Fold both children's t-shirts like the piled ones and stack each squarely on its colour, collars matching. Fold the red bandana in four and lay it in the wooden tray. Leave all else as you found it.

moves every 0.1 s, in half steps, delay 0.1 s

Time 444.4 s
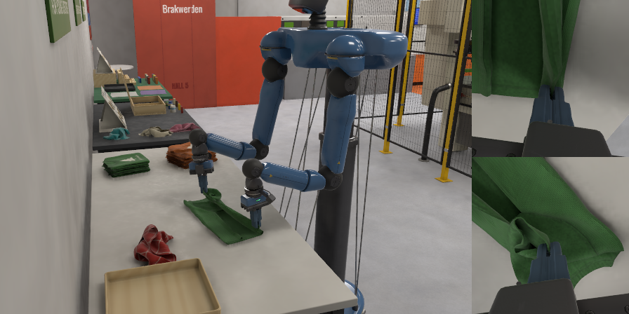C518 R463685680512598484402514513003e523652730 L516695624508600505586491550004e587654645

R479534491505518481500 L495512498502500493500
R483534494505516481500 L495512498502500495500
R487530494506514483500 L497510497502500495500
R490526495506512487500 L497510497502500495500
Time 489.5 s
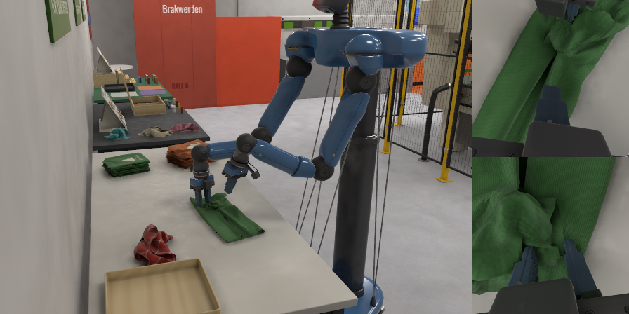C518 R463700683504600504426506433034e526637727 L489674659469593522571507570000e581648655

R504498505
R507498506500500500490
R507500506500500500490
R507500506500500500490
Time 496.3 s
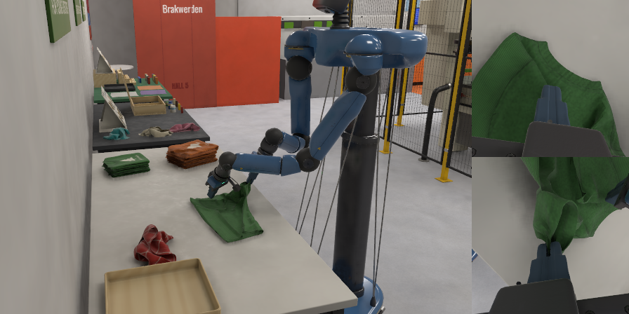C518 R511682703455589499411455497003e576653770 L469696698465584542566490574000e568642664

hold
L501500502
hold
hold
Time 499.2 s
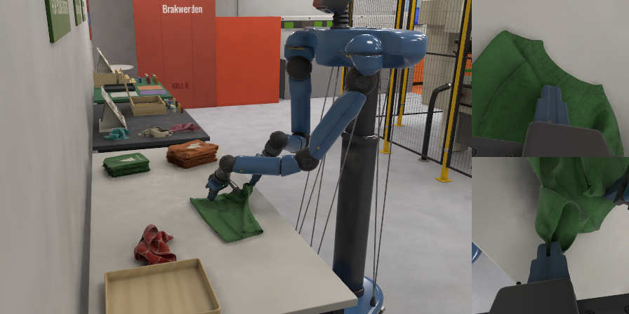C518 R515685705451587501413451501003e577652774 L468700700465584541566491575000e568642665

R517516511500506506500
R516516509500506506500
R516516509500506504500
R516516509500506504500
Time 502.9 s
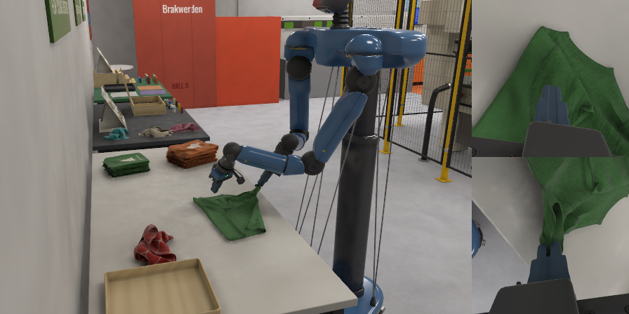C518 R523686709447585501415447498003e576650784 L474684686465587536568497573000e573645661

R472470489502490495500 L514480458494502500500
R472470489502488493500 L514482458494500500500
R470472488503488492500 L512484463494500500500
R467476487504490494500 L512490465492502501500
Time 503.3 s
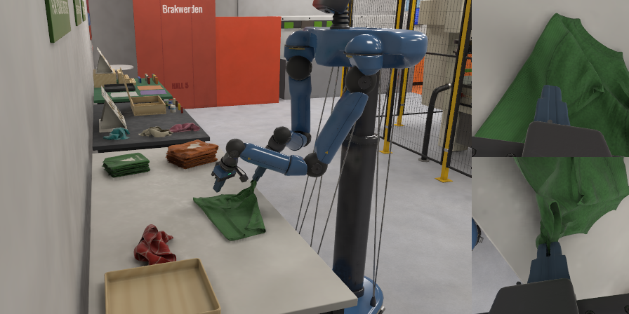C518 R517679706451587498413451490003e578651778 L477679677465588532568500573000e575646659

R465478486504490494500 L511494468493502498500
R465480486503488492500 L510496470495502498500
R464482484503488492500 L508498471495502498500
R462486485505490492500 L511500472495502498500
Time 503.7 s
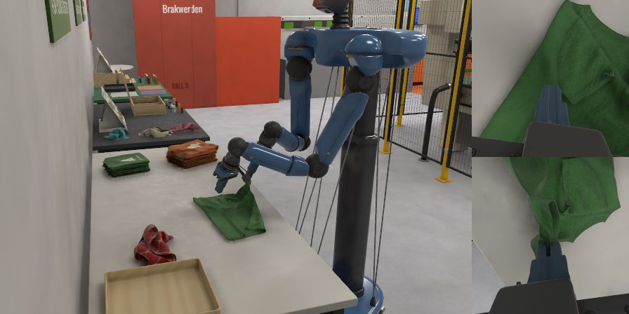C518 R509675703456590497412457481003e576653768 L479678670466590528570503572000e576646657

R460488485505490492500 L511498472495502498500
R459490484505488490500 L511498472495502498500
R461494483505488490500 L510498475495502498500
R459496484505490490500 L510498475495504498500
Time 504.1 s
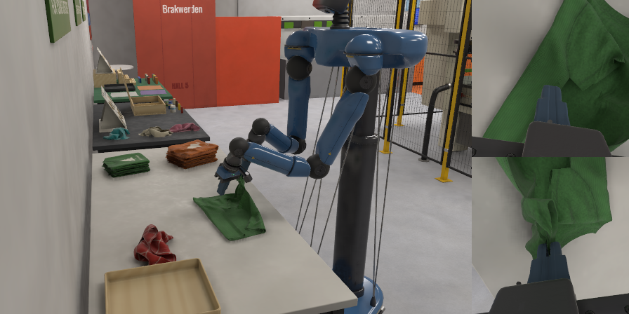C518 R500672699463593497411464472003e569654757 L481678664468591525571505571000e577647656

R460498485505490490500 L510498475495502498500
R459502484505488490500 L510498475493502498500
R459506484506488489500 L511498474493502498500
R461508483506488489500 L510498475495502498500
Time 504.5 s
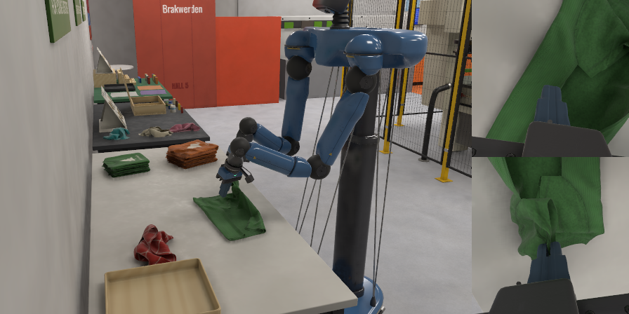C518 R491673696471596498411473464003e560653748 L484678658470593522572507569000e577647655

R462510485506490487500 L510498477495502498500
R462512485506490487500 L510498477495502498500
R463516487506488487500 L508500477495502498500
R465518486506488487500 L508500477495502498500
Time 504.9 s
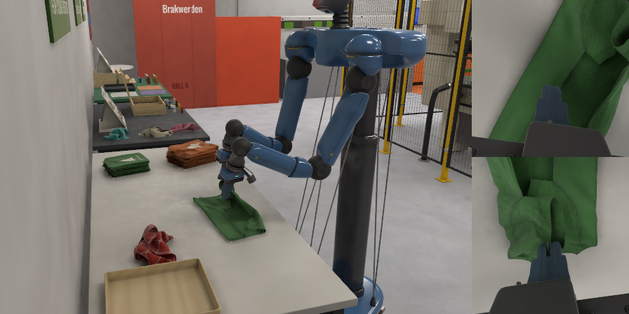C518 R483675692481598500412483455003e550651741 L486677653472594519573509567000e578647653

R466520485506490487500 L509498479495502498500
R467522487508490486500 L509498479495502498500
R468526489508488486500 L509500479495504498500
R470528488505488485500 L509500479495504498500
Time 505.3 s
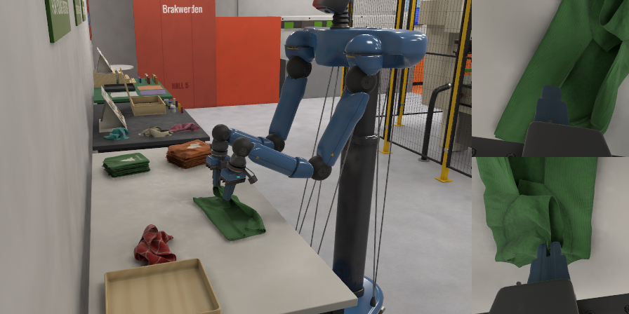C518 R475680689492600505415495447003e541647735 L488677648473595516575510566000e578647653

R474528489505488485500 L508498482495502498500
R475530490507488484500 L508498482495502498500
R477530492507490484500 L508500482495502498500
R479530491505490485500 L509500484495502498500
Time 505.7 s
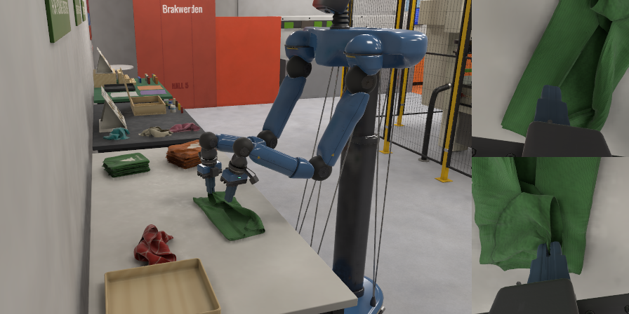C518 R469687687503599509421508440003e532641730 L489677644475596513576511564000e578647652

R484528491504490488500 L508500486495502498500
R487524494505492490500 L508500486495502498500
R490520497505494490500 L506500489
R492518497503494490500 L504500494497500499500
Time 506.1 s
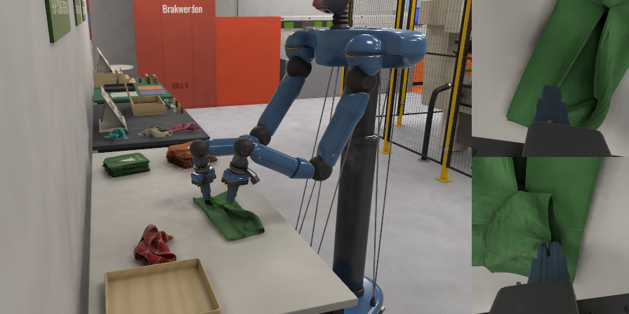C518 R466693686512598514426518435003e524635725 L491677640477597510577512562000e578647651

R495514498502494493500
R497510499502496495500 L500498500
R497508499501498497500
hold
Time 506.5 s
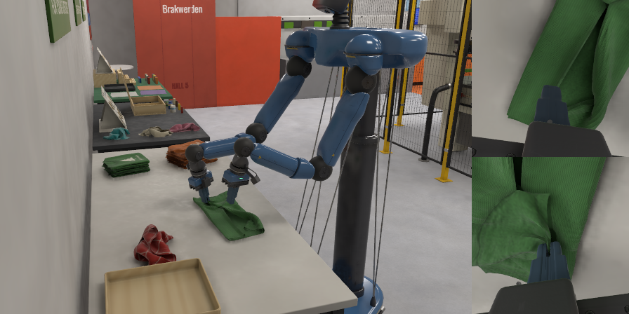C518 R465697685517597516429523433003e520631722 L491677640477597509577512562000e578647651

hold
R500500500
R500500500501500497500
hold
hold
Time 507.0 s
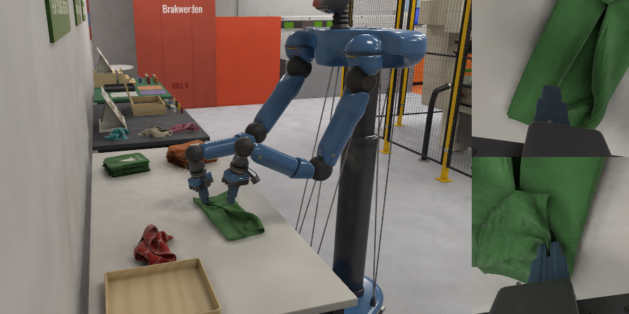C518 R465697685518597516430524433003e519630722 L491677640477597509577512562000e578647651

L506500498498506501500
L516500496496512500500
L528500494492520497500
L535502491492528495514
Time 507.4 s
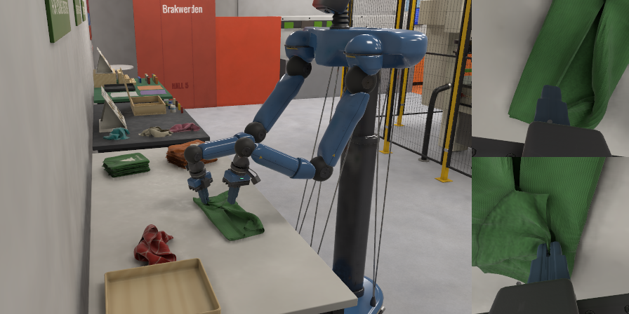C518 R465697685518597516430524433003e519630721 L493677640478597508580513558000e579647651

L536506488490532495500
L534508489490534495500
L532510490489534494500
L526510490490534495506
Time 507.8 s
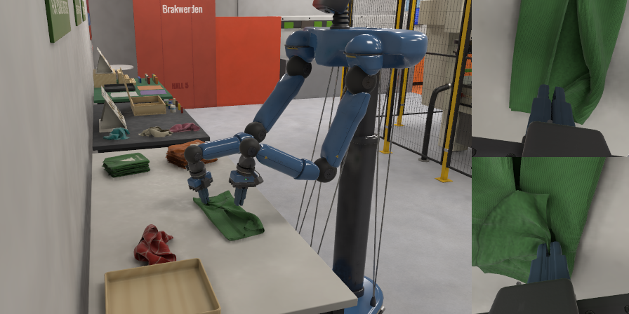C518 R465697685518597516430524433003e519630721 L500678637483598505592514537013e583649652

L524512491490534495500
L521514492487536494504
L517514494487536494500
L512516493490534495505
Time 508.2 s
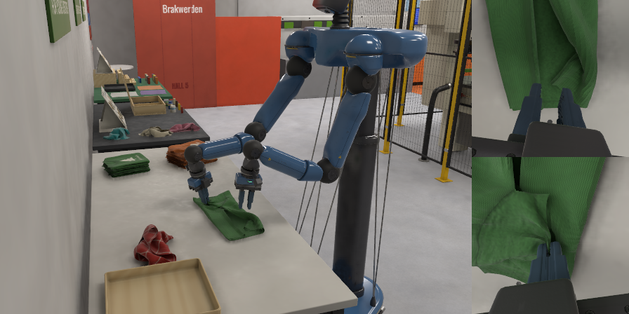C518 R465697685518597516430524433003e519630721 L506681635488599501599512510023e586650652

L509520495490534495500
L507524495490532495500
L505534496498520490500
L502540499505508485500
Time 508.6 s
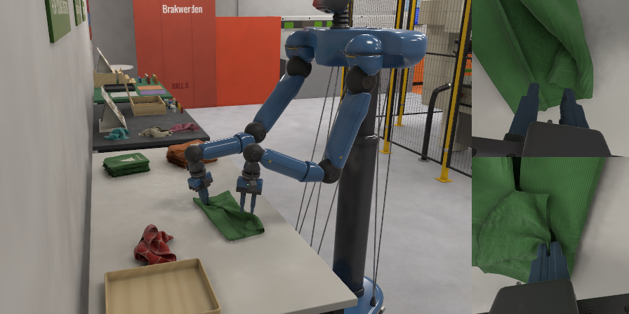C518 R465697685518597516430524433003e519630721 L508686634491599496598508484028e588650653

L500536500506502487500
L500526500503500492500
L500512500503498497500
hold
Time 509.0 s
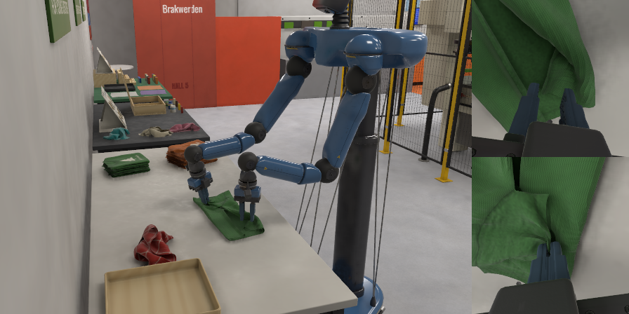C518 R465697685518597516430524433003e519630721 L508693634500600499598500480028e585649652

hold
hold
L500506500
L498512501
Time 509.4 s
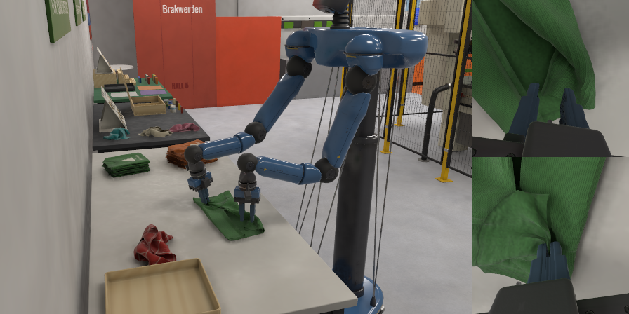C518 R465697685518597516430524433003e519630721 L508694634500600500598500481028e584649652

L498516501
L500518500
L501520502
L501522502
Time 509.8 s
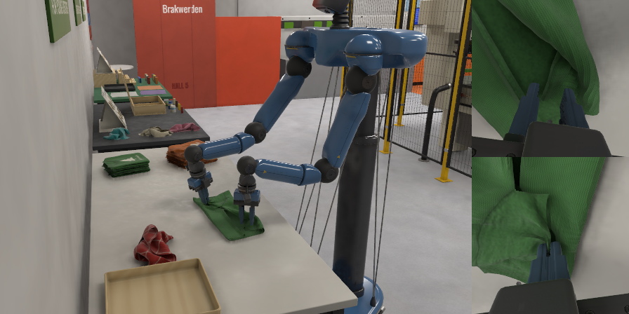C518 R465697685518597516430524433003e519630721 L508697634500600500598500481028e585649652

L500518500
L498512501
hold
L500500500
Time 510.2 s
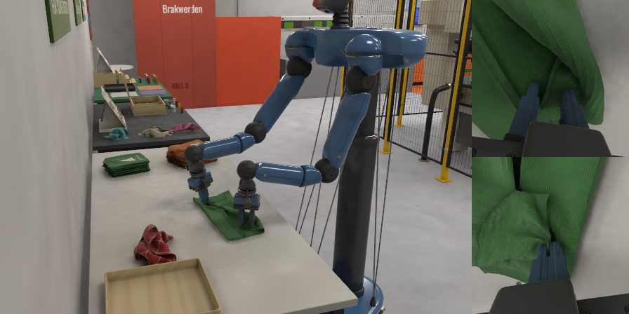C518 R465697685518597516430524433003e519630721 L507701634500600500598500481028e585649652

L500498500500500500493
L502500499
hold
L502500499
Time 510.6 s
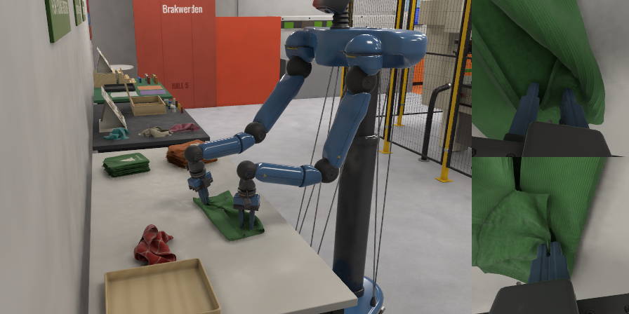C518 R465697685518597516430524433003e519630721 L508701634500600500598500481028e585649652

hold
hold
L500500500500502500492
L503500501
L506498500500500500493
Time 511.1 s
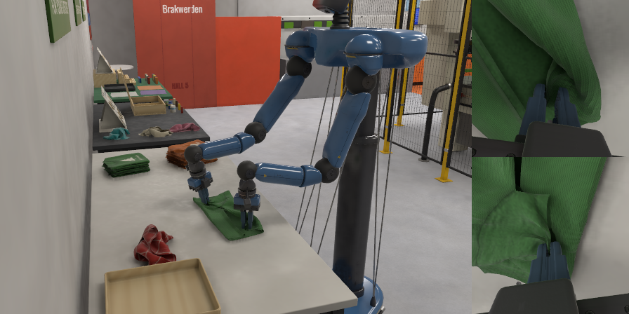C518 R465697685518597516430524433003e519630721 L508701634500600500598500481013e585650652

L508500499500500500493
L507500497500500500495
L507500497
L506500500
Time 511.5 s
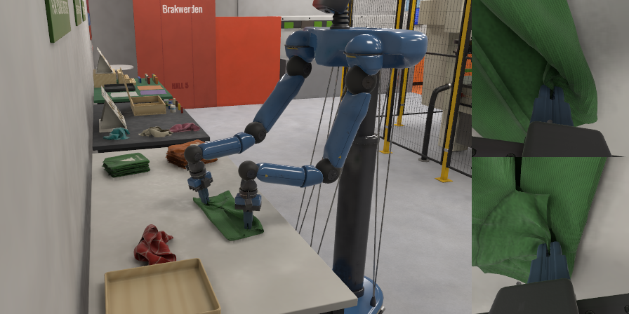C518 R465697685518597516430524433003e519630721 L509701634500600500598500480003e586650652

hold
hold
hold
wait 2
L502496499500496500500
